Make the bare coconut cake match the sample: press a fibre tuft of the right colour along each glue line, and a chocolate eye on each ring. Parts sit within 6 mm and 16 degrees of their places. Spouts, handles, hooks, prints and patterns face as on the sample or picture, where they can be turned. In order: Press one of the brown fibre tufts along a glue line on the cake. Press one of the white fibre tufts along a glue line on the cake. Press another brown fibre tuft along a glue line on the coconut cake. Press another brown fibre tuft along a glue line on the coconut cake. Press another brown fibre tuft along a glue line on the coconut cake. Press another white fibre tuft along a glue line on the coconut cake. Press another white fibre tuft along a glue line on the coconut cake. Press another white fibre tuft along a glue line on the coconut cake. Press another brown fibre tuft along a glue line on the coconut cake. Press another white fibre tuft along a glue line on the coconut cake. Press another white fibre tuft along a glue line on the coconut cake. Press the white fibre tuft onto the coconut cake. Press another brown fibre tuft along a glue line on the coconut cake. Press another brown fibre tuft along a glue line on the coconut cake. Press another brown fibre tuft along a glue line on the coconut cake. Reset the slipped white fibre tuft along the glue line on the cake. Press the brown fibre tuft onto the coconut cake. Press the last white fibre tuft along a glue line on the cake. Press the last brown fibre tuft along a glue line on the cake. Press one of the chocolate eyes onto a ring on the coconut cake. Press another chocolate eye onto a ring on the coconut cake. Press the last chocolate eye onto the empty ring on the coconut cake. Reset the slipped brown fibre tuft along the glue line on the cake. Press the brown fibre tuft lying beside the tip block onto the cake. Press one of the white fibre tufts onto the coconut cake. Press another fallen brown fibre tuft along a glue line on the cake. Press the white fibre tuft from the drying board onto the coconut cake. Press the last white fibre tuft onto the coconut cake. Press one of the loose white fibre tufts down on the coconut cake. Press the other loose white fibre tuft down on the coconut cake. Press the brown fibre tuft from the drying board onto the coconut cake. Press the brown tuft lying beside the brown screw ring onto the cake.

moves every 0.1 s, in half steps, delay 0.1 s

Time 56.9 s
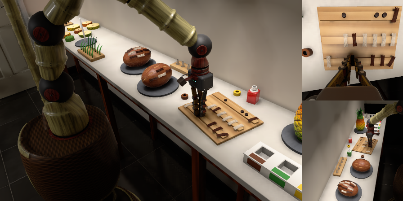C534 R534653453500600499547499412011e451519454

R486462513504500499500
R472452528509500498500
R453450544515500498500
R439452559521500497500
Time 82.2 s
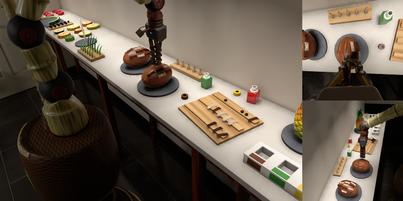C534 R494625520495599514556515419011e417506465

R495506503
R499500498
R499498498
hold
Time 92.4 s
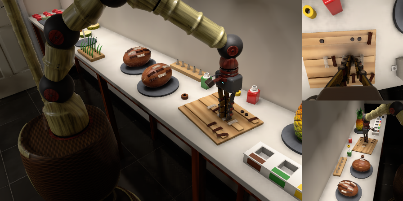C534 R558654445501600497543497410012e467530451

hold
R498492501
R498482501
R490470508501500498500
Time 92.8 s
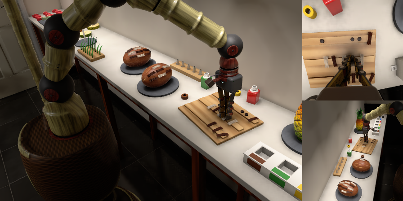C534 R558653445501600497543497410011e467529451

R477460519501500496500
R458454534503498495500
R442456549503496495500
R429462558504496493500
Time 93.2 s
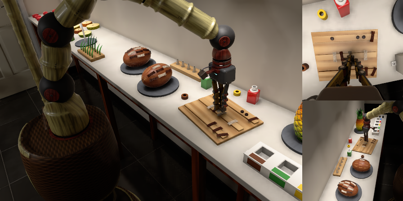C534 R550644452505600499544497410011e456521454

R423466565506496491500
R421468566506496491500
R421468566506496491500
R418472568507494489500
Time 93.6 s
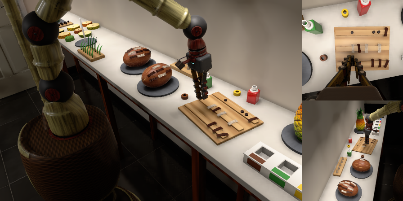C534 R534638466513599503546497411011e436512457

R418474568509494490500
R418474568509494490500
R418476568509494490500
R418478568509494490500
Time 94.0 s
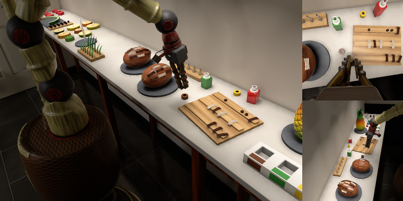C534 R516633481522597509550497413011e415507458

R420478568509494490500
R420480568509494490500
R420480568509494490500
R420482570508494492500
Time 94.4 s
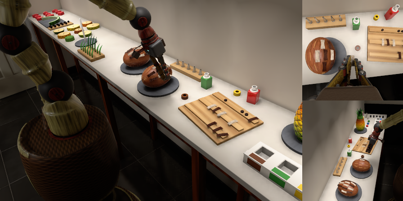C534 R499629496530594515553497415011e397506454

R421484572508496492500
R426490570508496494500
R433494565506496493500
R448500555505496495500
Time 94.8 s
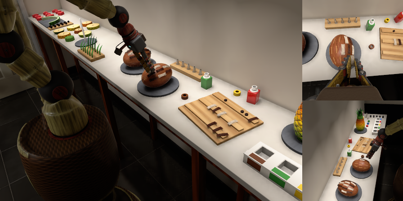C534 R483627511536591519555496417011e387507447

R467508541
R483510525504498501500
R495506511
R499502502
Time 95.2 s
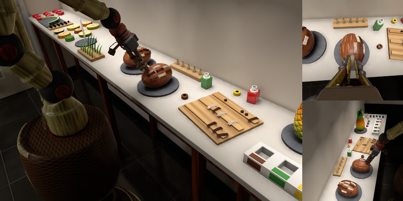C534 R478629518537591521556497417011e388507446

hold
hold
hold
hold
hold
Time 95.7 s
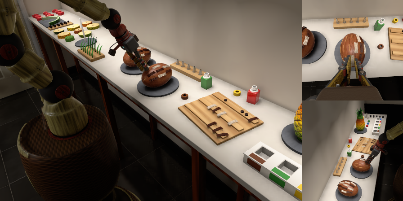C534 R478630518536591522556497417011e388507446

R502498494
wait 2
R499496498
hold
R501498498
R504506501500498500500
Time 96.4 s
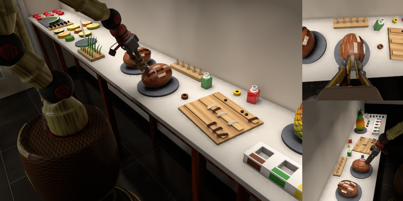C534 R479630517536591522556497417011e388507446

R507512504498498499500
R507512504
R504506501
hold
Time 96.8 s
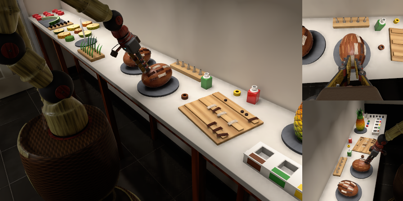C534 R480632519536591521557496418011e391507449

hold
hold
R501500498
hold
hold
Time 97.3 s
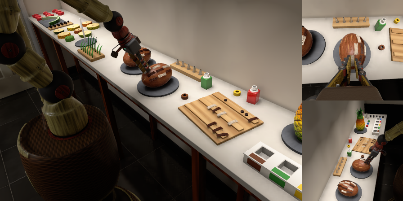C534 R480633518536591521557496418011e391507449

hold
R501500498500500500507
hold
hold
hold
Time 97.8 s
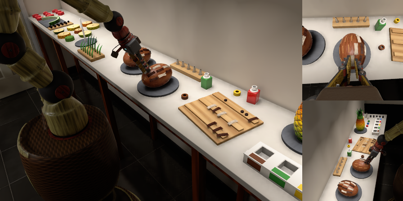C534 R480633518536591521557496418011e392507449

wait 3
R499496498
hold
hold
R493486494
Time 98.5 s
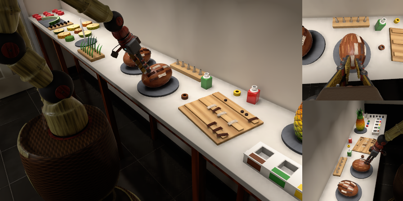C534 R480633518536591521557496418018e392507449

R492476490
R498472477
R510474461499500502504
R529482445497502505500
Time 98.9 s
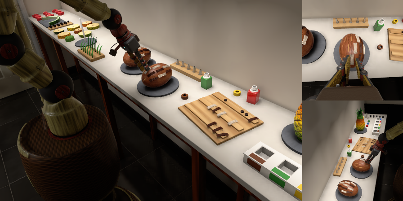C534 R479629516536591521557496418018e388507446

R544494433496504507500
R557502424494504509500
R563506417494506509500
R563510415492506508500
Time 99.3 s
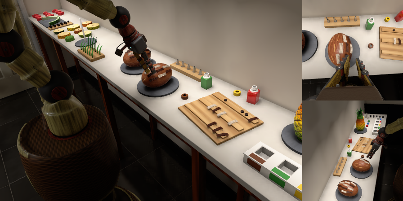C534 R490628501531593518556498417022e391506451

R563512415491506510500
R565512418491506510500
R567514418489506510500
R565516418489506512500
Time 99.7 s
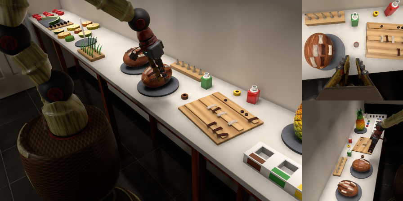C534 R504631483523596513553498415022e405506456

R564518420491508512500
R564520420491508510500
R564522420489506510500
R564522422489506510500
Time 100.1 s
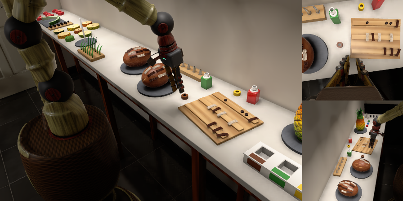C534 R518635466515599506549498413022e424508456

R566524422491506510500
R565526424492504508500
R561528425492504508500
R555530432492504506500
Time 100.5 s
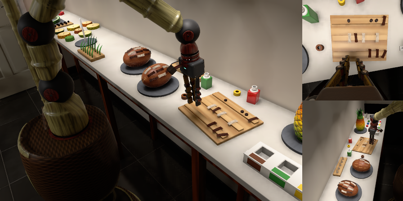C534 R531640452507600501546498411022e438513453

R547532440493504504500
R531528459495502503500
R519522476496502501500
R506514491
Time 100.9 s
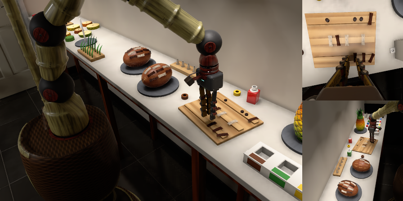C534 R541648438502600498544497410022e453520449

R501508498
R498502499498500499500
hold
R498496501
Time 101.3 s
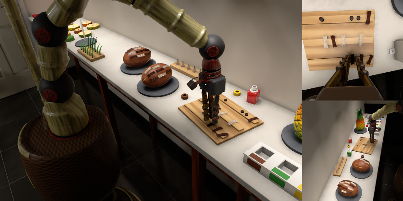C534 R542650437502600496544496410022e455521449

hold
R498496501
hold
R497496503
hold
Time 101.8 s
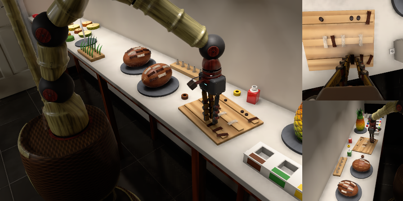C534 R542650437502600496544496410022e454521449

hold
hold
R496508501
R494516500
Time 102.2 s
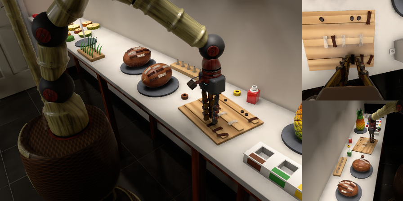C534 R542650438502600496544495410022e454521449

R496516501
R498510499
hold
hold
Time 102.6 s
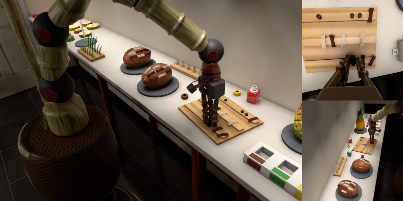C534 R542654438502600496544496410022e456522449

hold
R498498501500500500487
hold
hold
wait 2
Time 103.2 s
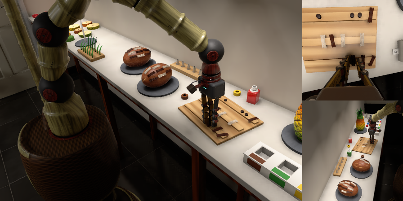C534 R542654438502600496544496410019e456522449

hold
hold
hold
R498490501500500500497
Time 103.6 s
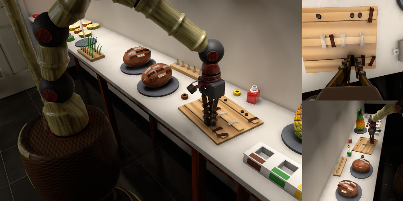C534 R542654438502600496544496410011e456522449

R498480501
R494468509
R488458522499500502500
R481450542497498503500
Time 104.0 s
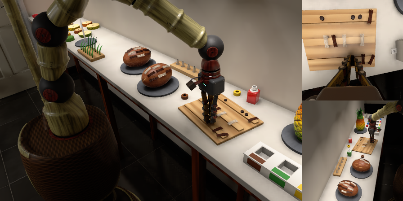C534 R541649440501600496544496410011e453520450

R473448563497496505500
R467452580497496505500
R463458587496496507500
R462462591496496507500
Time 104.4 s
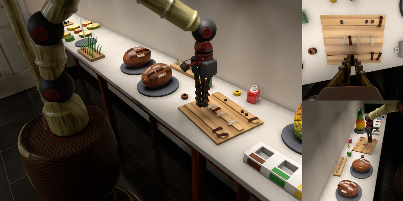C534 R534639456498600492547495412011e446515457

R463466594497496510500
R463468596497496510500
R462472598496494509500
R460474597496494509500
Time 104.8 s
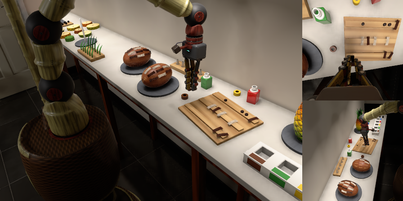C534 R528633474493599489549494413011e443514462

R458476597495496511500
R461478595497496512500
R463480596497494510500
R460484597497494510500
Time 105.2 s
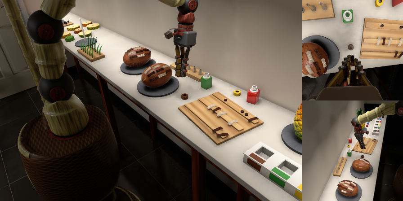C534 R519628498486598484554494416011e441514472

R458486597497496510500
R459488595497496510500
R459488595498496508500
R458494590498496508500
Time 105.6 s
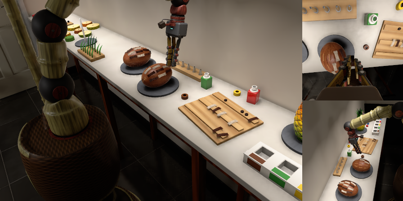C534 R511626516481596480557494418011e442515479

R460498583498496508500
R467504564498498506500
R475510539
R483512518501500502500
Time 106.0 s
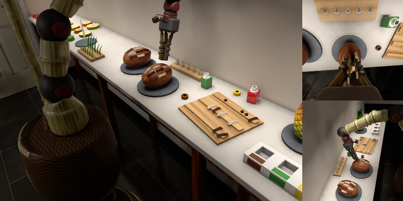C534 R503626533478595477559494420011e442518489

R491508504
R496504499
hold
hold
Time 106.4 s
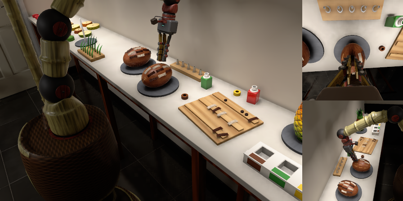C534 R501628535477595477559495419011e442519490

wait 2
R501496496
R502496494
R500498494
hold
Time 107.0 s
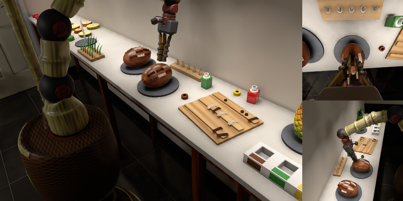C534 R502628534477595478559496419011e443519490

hold
hold
R498504493
R497512489
R496512491
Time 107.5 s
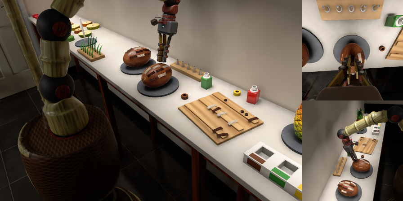C534 R502629534477595478559495419011e443519490

R496506493
hold
R499498498
hold
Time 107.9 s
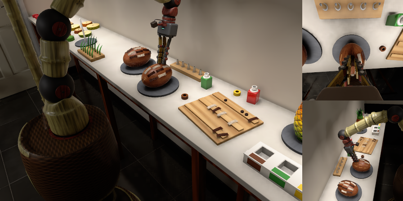C534 R501631533477595478559496419011e443519490

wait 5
R497500497
hold
hold
R499498496
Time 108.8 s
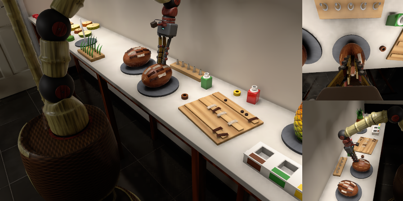C534 R501631533477595478559495419011e443519490

R499498496500502500507
hold
hold
hold
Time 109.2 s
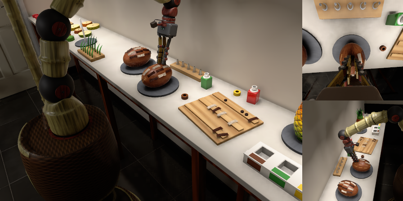C534 R501631533477595478558495419012e443519490

hold
R498498499
hold
hold
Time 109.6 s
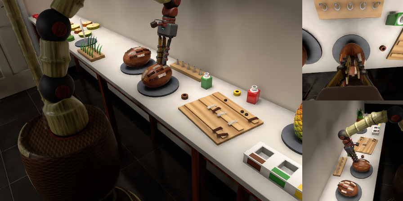C534 R501631533477595478558495419018e443519490

hold
hold
hold
R502484499503500503500
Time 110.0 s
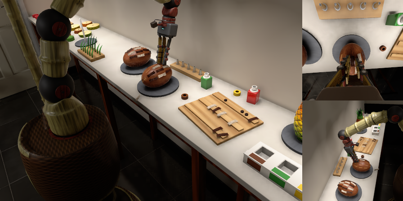C534 R501631533477595478558495419018e443519490

R505472503505500503500
R497476512505502503500
R485492517
R486504513502500501500
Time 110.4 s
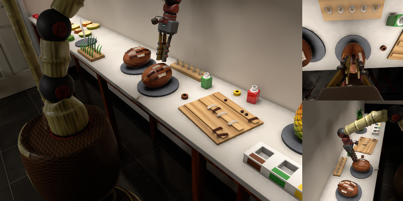C534 R501628535474595481558499418018e443518489

R491508502502500501500
R495508495
R498506493
hold
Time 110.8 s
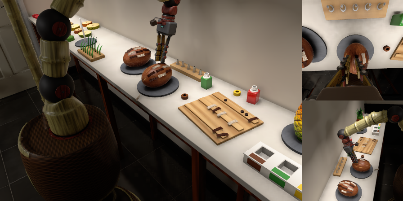C534 R499630536474595482558500418018e443519490

hold
hold
R499502496
hold
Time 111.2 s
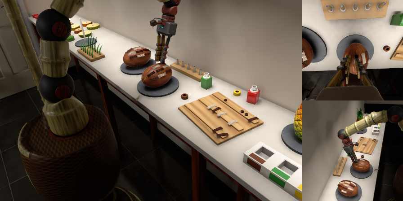C534 R499630536474595482558500418018e443519490

hold
hold
R499496498
R501490498
